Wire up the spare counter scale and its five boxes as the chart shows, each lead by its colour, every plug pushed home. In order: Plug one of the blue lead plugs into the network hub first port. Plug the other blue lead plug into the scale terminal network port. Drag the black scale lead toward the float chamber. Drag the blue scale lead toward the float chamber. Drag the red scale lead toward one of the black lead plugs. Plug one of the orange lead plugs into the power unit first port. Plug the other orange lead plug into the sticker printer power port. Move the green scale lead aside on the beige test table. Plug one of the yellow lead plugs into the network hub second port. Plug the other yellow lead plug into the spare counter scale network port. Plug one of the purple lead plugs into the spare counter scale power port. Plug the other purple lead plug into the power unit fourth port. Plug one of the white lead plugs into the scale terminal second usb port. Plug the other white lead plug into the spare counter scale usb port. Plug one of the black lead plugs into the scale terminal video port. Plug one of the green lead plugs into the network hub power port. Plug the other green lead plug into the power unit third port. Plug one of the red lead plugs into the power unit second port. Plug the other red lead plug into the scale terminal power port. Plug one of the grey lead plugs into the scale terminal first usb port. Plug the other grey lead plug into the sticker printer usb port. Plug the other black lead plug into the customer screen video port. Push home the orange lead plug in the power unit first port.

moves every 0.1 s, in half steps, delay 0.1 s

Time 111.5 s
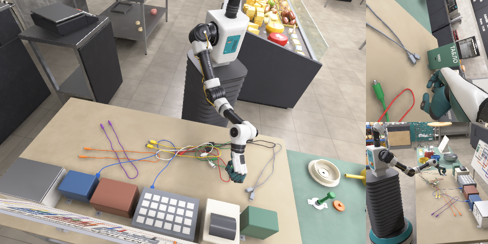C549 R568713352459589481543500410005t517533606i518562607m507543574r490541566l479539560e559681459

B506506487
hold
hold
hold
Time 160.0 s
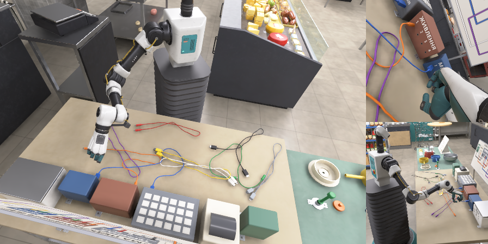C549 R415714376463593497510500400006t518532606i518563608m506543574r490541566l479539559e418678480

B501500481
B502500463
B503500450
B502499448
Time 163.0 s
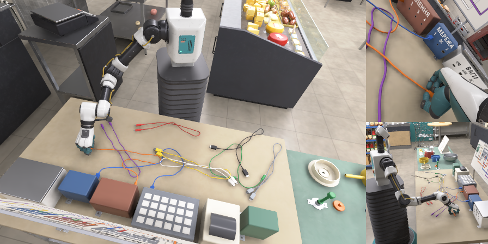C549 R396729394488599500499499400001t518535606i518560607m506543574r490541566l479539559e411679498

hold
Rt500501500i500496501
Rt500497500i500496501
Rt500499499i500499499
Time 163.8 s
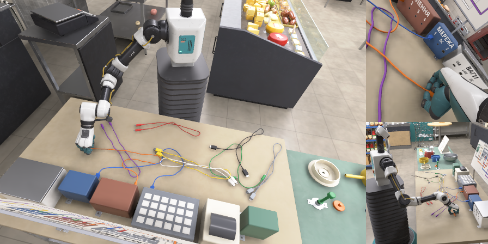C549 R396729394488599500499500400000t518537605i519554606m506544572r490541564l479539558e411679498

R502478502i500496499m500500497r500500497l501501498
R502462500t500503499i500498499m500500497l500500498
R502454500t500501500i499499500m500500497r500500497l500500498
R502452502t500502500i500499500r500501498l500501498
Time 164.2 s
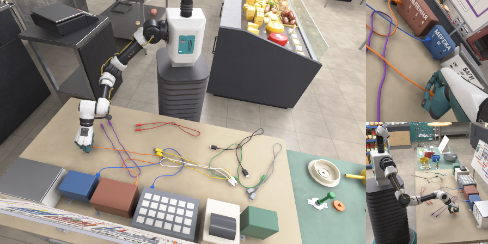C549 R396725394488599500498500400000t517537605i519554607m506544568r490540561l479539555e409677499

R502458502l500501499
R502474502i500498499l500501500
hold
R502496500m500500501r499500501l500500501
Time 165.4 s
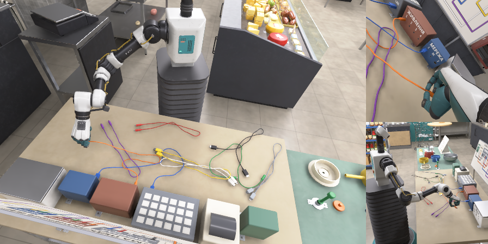C549 R399708392485599503511505401000t517537606i519554608m506544567r490541560l478541554e404669494

R508474497504490503500
R504488501502496500500
hold
hold
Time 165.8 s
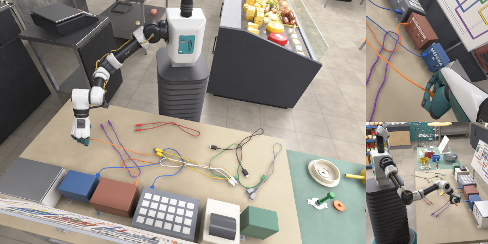C549 R399705392484599504516507401000t517537606i519554608m506544567r490541560l478541554e404668492

hold
B501501506
B503503517
B505506531
B506509542
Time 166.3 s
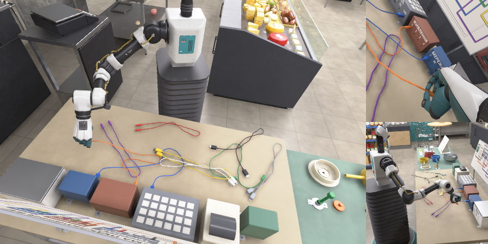C549 R407705386484599503520506402000t517537606i519554608m506544567r490541560l478541554e408668486

B508511553
B510513563
B511514570
B511516576
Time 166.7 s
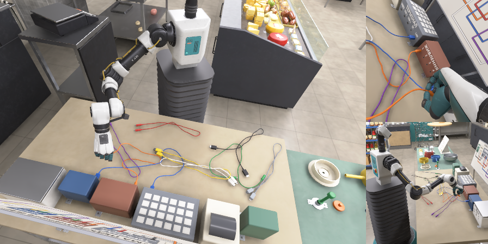C549 R435705369484599501535507406000t517537606i519554608m506544567r490541560l478541554e418668472

B511516578
B512516580
B511516578
B511516576
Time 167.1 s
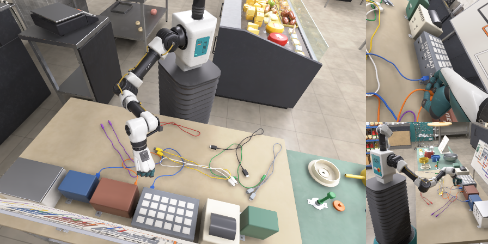C549 R487705350484599497557507418000t517537606i519554608m506544567r490541560l478541554e447669443

B510514569
B510513563
B508511552
B506508541
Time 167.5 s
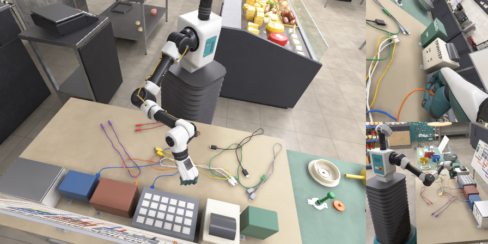C549 R526705345485599494571507430000t517537606i519554608m506544567r490541560l478541554e470668429

B504506530
B502503517
hold
hold
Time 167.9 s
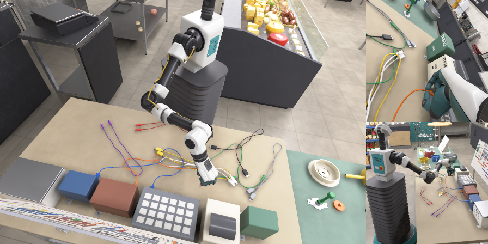C549 R539705346485599493575507435000t517537606i519554608m506544567r490541560l478541554e478668426

hold
R502496502
hold
hold
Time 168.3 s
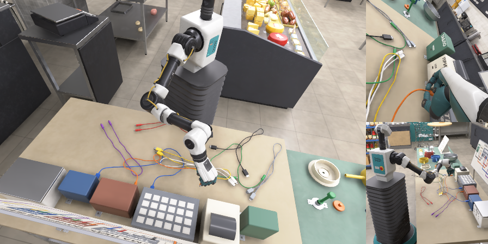C549 R538705345485599493575507434000t517537606i519554608m506544567r490541560l478541554e478668426

hold
R504498503500492502500
R508500503501484506500
R516508502503478510500
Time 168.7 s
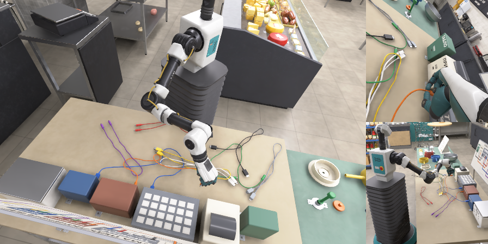C549 R539705345484599492578507437000t517537606i519554608m506544567r490541560l478541554e478669426

R522516499502474512500
R533526495500470512500
R538532489500468514500
R537536483500468514500
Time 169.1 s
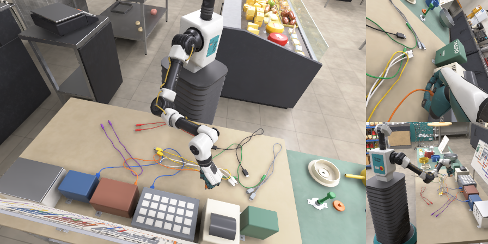C549 R545711344477597490588517456000t517537606i519554608m506544567r490541560l478541554e495676425

R533536478498468512500t501503499i501497499
R524530473496472512500t501504498i501496498m500501499r500501499l500500499
R512524471497476510500m500501498r500501498l500500498
R504516474497482508500t501505498i501495498m500501497r500501497l500501498
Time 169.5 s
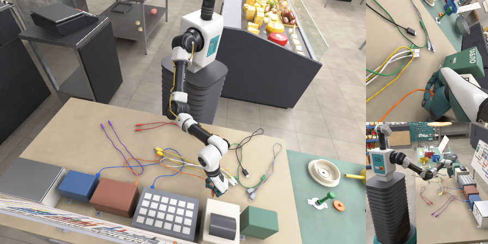C549 R550718338472595484594524475000t517537606i519554608m506544566r490542559l478541553e511676422

R499510480497486506500i501495497l501501498
Rm500500498r500501498
Rt501504498i500496498
R499496504t501502499i500498499m500500501r500500501l500500501
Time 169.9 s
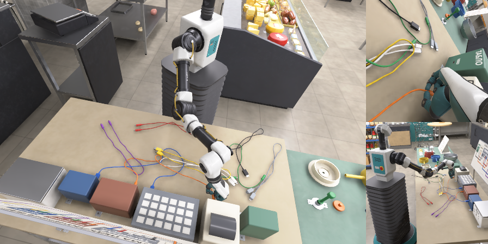C549 R550720334470594481595526481000t517538606i520553608m506545564r490543557l479542552e515673420

R500496502500500500500m500500502l500499502
Rm500499503r500499502
Rr500499502
R499496504
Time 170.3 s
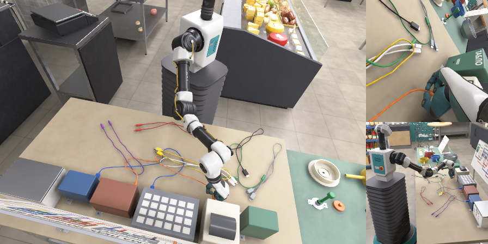C549 R550720334470594481595526481000t517537606i519554608m506544566r490542559l478541553e515673420

R497496504
R492494497
R488494488
R490494486
R495494491
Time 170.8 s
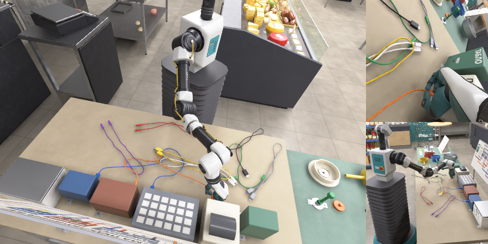C549 R548720332470594482595526481000t517537606i519554608m506544566r490541560l478541554e516671419

R499496496
R501494496498500500500
R503492496490498501500m500500501l501500501
R505490497479494503500t500504498i500497498
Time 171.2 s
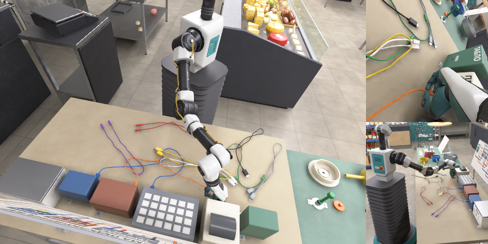C549 R548720331470594481595526481000t517537606i519554608m506544566r490541560l479541553e517670418

R507488497475492505500i500496498m500501500r500500499l500501500
R507488497475494505500t500505498m500501498r500501498l500501499
R505490497483496504500i501495497r500501497l500501498
Rt500506498i501494497m500500497l500500498
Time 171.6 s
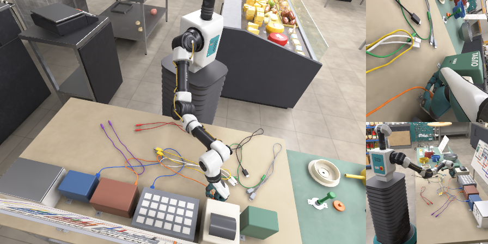C549 R549719330469589466595526481000t518537606i519554608m506544566r490542559l479541553e514676422

Rm500500498r500501498
Rl500500499
Rm500501499
R498494498496500499500t501508496i502492495
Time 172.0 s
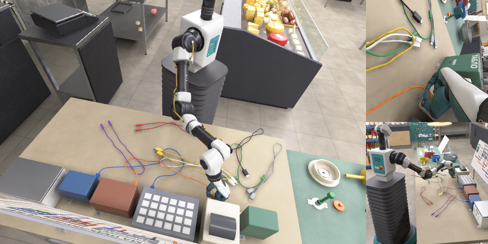C549 R549719329469588464595526481000t518537606i519554608m506545564r490543557l478541551e513676423

R497492495490498501500t501512493i503488492
R495492491486498502500t501513493
R493490489490498503500
R492490487
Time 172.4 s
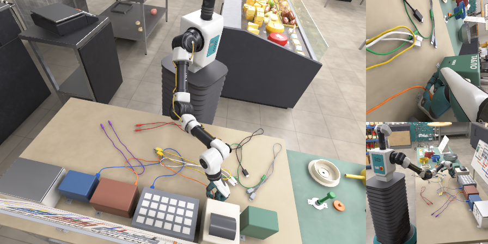C549 R549719329469585458595525481000t518537606i519554608m506545563r490543556l478542551e512678424

R490488484
R488488482
hold
hold
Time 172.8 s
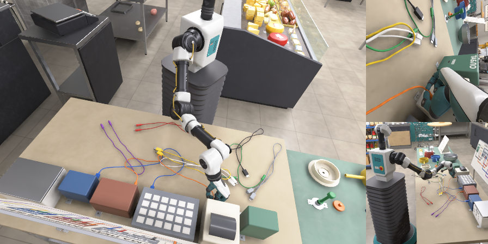C549 R549719328469585458595526481000t518538606i519554608m506545563r490543556l478542551e512677423

hold
R498490502
R501492510
R502494512
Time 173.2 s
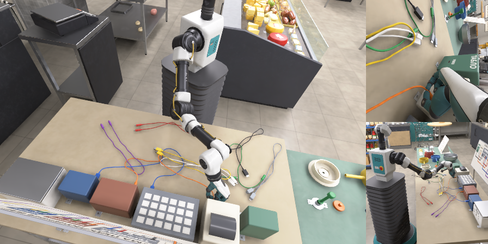C549 R549719328468585458595526481000t518538606i519554608m506545563r490543556l478542551e512677424

hold
hold
R501494506
R497496504t502508495i502492494m500500502r500499501l500500501
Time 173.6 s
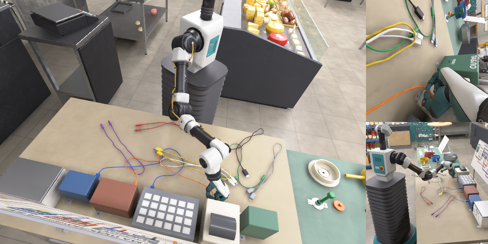C549 R549719328468585457595526480000t517539606i519554608m506545563r490543556l478542551e511678424

R499490506500494498500t501500499i500501498m500497505r500498505l501497503
R501480510499488496500t500494500i499507499m500499507r500498508l501498507
R503472521499482494500t500493501i499508499m500499509
R504468529501476494500r500499505l500500504
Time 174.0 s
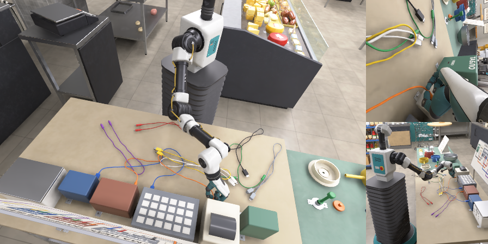C549 R549717329472585455596524486000t517536606i518558607m506543569r490541563l479539556e507678424

R507466535501470492500i500502500r500500502
R510466544501466490500r500500501l500500501
R511472550501466490500l500500501
R511476552503464490500
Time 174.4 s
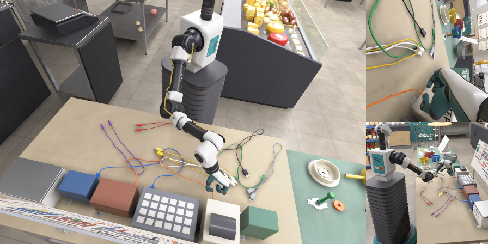C549 R551711337487586451598519507007t517531607i518562607m506543574r490540566l479539559e495676425

R513484554505464491500
R513488554505464491500
R513492552505464491500
R511494548505464491500
